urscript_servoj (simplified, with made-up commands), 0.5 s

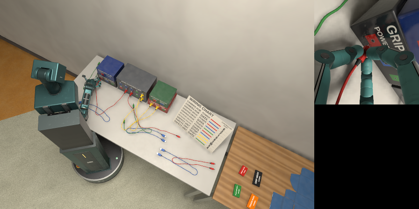R joints 20 -5 110 23 -66 62, 501 -156 849, 62 -54 -57, -35 -84 41, 9, tips 0 -15 152, 7 4 150, -13 7 152. Torso joints 680. Base. Camera -630 -333 2449, 44 -17 -88, -21 -97 8
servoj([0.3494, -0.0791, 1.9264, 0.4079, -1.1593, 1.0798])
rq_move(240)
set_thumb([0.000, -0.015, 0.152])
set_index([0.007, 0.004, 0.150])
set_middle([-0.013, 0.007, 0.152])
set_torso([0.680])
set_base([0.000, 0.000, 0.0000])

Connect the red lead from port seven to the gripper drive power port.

servoj([0.3559, -0.0388, 1.8767, 0.4005, -1.1436, 1.0834])
rq_move(255)
set_thumb([0.000, -0.010, 0.150])
set_index([0.007, 0.003, 0.149])
set_middle([-0.007, 0.002, 0.149])
set_base([0.000, 0.000, -0.0004])
